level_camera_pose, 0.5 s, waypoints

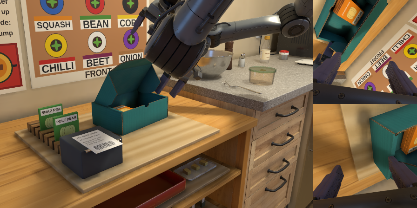R 40 317 1113, -53 85 4, -60 -35 -72, 94. L -28 104 981, -48 76 44, -81 -58 13, 94. Base. Camera 406, 0 31 95, 100 -1 0
R510579528447585504440465428094 L493526495452576544419442513094 B500500500

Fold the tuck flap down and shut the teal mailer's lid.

R510580528447585504439466428094 L490538497452577542420442514094
